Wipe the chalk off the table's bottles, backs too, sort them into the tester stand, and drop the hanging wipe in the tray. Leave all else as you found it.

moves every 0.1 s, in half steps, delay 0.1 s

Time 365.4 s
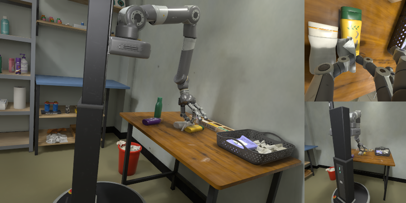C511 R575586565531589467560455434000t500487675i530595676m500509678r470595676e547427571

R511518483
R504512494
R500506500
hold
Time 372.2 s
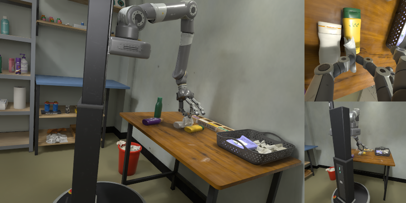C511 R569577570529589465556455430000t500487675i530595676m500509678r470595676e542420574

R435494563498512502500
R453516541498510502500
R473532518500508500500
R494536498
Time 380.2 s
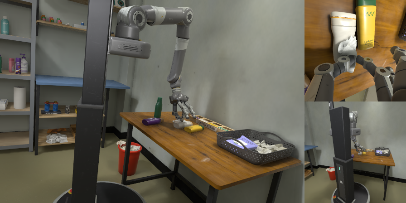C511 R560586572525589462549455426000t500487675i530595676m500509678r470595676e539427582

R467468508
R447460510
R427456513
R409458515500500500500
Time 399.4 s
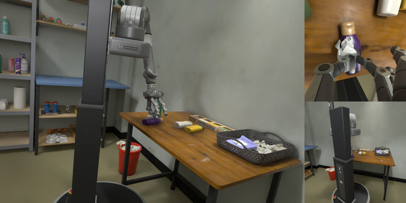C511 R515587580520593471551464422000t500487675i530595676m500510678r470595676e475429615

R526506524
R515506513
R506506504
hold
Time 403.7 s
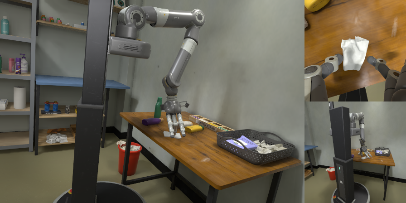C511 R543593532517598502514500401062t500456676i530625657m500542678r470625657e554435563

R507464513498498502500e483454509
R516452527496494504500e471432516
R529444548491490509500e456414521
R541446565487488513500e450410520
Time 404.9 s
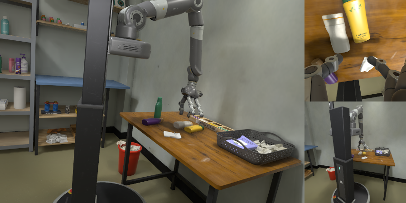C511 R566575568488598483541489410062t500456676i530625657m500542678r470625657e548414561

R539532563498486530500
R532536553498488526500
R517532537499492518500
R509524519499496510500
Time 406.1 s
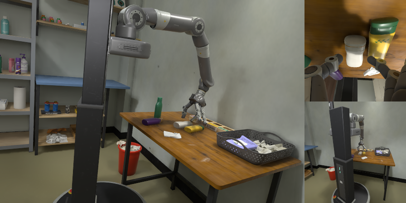C511 R575586585465591477554500416062t500456676i530625657m500542678r470625657e555444564

R488538493
R489536491
R490526493
R492516495
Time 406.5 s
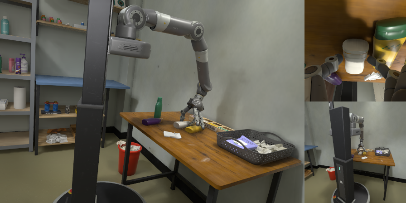C511 R572595584465591477554500416062t500456676i530625657m500541678r470625657e555450564

R498506498
hold
hold
R500502500
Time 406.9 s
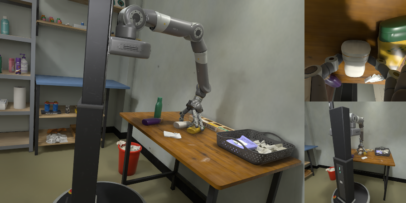C511 R572597583465591477554499416062t500456676i530625657m500541678r470625657e555451565

Rt500505500m500495500
hold
Rt500505500
Rt500505500m500495500
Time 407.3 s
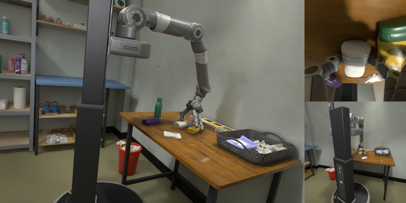C511 R572597583465591477554499416056t500459676i530625657m500538678r470625657e555451565

Rt500501500m500495500
Rt500504499i500499501m500494499r500499501
Rt500511498i500496503m500483496r500496503
Rt500519495i500492506m500473491r500492506
R498492500502500498500t500520495i500492507m500471491r500492506
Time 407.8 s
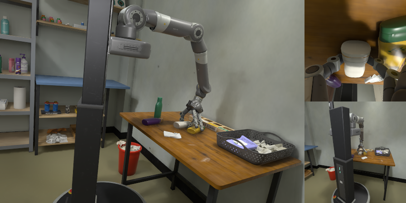C511 R572597583465591477554500416050t500462676i530623659m500535678r470622659e555451565

R498480498504500496500t500521494i500492506m500471491r500492506
R496466498509500489500i500492506r500492506
R492456495515500481500i500491506r500492505
R488450493522500474500i500496503r500492505e499396462
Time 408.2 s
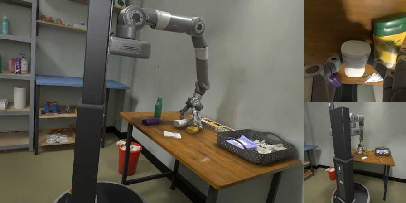C511 R571592583471594482555500416049t500462675i530610669m500535677r470612667e555443563

R487452491526502470500r500492505e493398459
R484456493528502468500r500492505e484410473
R486466493528502470500r500492505e479428488
R486476495526502472500r500492504e475448506
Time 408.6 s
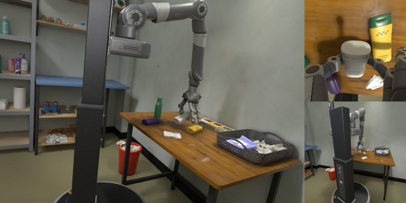C511 R569582582494600501554504416049t500463675i530608671m500535677r470603672e553421556

R486480493526504472500e475464518
R484482495526504472500e476478528
R486486495524504470500r500497501e484494525
R488488495522502468500e499510508
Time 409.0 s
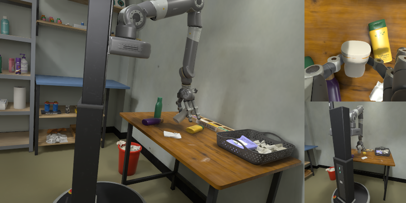C511 R566578581516597521553509416049t500463675i530608670m500535677r470596676e548413560

R488492493521502465500e517526491
R488494493519504465500e530542478
R486496493519504465500e538558471
R486500495517502465500e545574461
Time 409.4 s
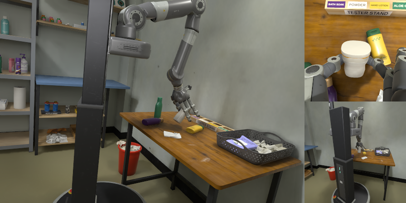C511 R564575580540585534553508416049t500463675i530608670m500535677r470594676e550417559

R486504495517502465500e550594446
R488506495517502465500e552614424
R486510495517502465500e547630409
R488516497519502463500e532646420
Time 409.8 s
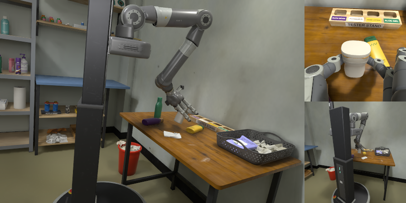C511 R561575578560568541554503416049t500463675i530608670m500535677r470594676e560436547

R486524497519502463500e512652441
R486528497516500469500e500636442
R488530497512500477500
R494526498507500486500
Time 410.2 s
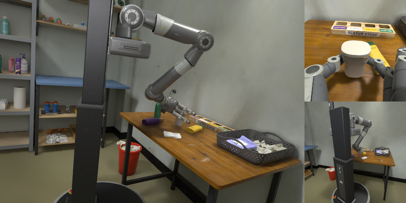C511 R558580577575547547553500416049t500463675i530608670m500535677r470594676e564465533

R498518500504500494500
hold
hold
R500500498
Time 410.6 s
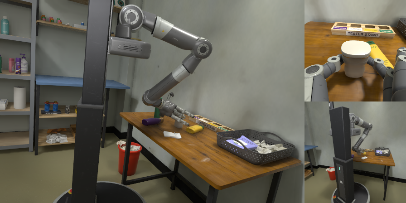C511 R558583578577542548553500415049t500463675i530608670m500535677r470594676e563475529

hold
Rt500516496m500476493
Rt500506499m500491498
Rt500499500m500501500
Rt500498500m500502500
Rt500497500m500502500
Rt500496500m500503500
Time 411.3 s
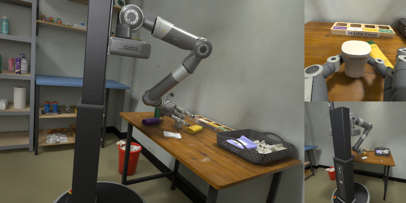C511 R558583577577542548553500415053t500461676i530608670m500537678r470594676e563475529

Rt500492500i500507495m500507500r500514493
R500500500t500494500r500520489
Ri500513490r500522487
Rr500516489
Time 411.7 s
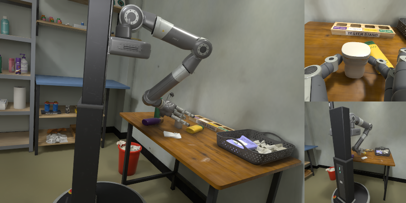C511 R558583577577542548553500415064t500455676i530613667m500542678r470605671e563475529

Ri500509493r500511491
Rr500507494
Ri500503497
R500498500498500504500r500503498
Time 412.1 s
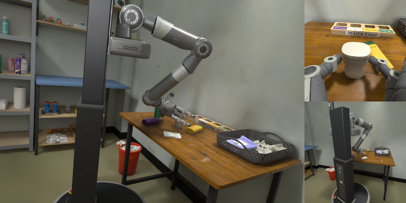C511 R558583577577542548553500415067t500454676i530622659m500544678r470622659e563475529

R500498500493500510500
R502496502486500521500i500501499
R502496502482500531500
R502496502479500535500r500501499
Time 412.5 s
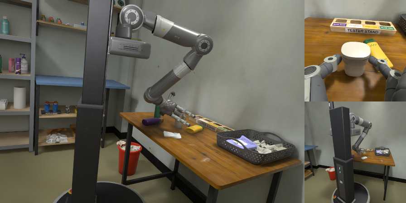C511 R558583577573551546553500415067t500454676i530624657m500544678r470624658e564467533

R504494502477500534500e485374573
R504494502475500534500
R504496502477500536500
R504496502477500536500
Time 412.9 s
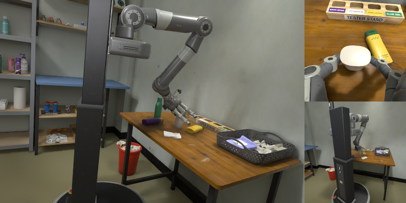C511 R558583577559571538553501415067t500454676i530625657m500544678r470623658e561442548

R504494502477498534500
R504496504477500534500
R506498504477500534500
R506498502477500534500
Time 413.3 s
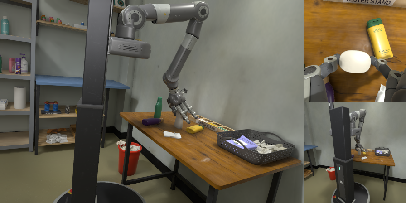C511 R559582578535591523553501415067t500454676i530625657m500544678r470623658e554423555

R506498502477500536500
R506498504477500536500
R508498505477498536500
R508500507477498534500
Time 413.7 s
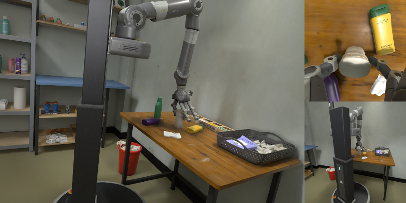C511 R559582578513599509553501415067t500454676i530625657m500544678r470623658e547415564

R508500507477500534500
R508502505477500534500e489540543
R508504503475500536500e504556528
R508504501475500538500
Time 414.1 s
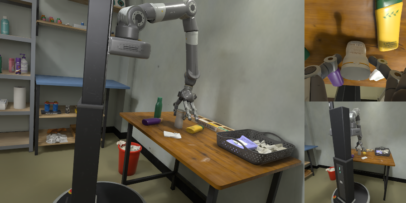C511 R560582579483598491552501415067t500454676i530625657m500544678r470623658e542420575

R506504502475500538500e515578513
R504504502475498536500
R504504500477500534500
R502504500484500527500
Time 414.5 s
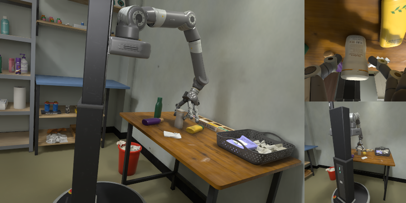C511 R560582579460588476552500415067t500454676i530625657m500544678r470623658e545437579

R502504500491500517500
R500502500495500508500
hold
hold
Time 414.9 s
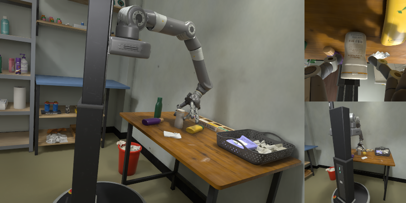C511 R561583579446577466553500415067t500454676i530625657m500544678r470623658e546449579

Rt500501500m500500501
Rt500505500m500495500
Rm500495500
Rt500505500m500495500
Rt500505500m500495500
